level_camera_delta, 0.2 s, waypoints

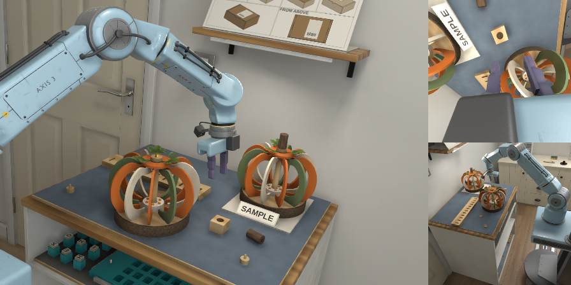R 72 427 982, 12 99 -10, -61 -1 -80, 38. Base. Camera 610, 4 34 94, 99 -12 0

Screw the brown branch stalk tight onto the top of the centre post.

R545548490497506495500 B500500500
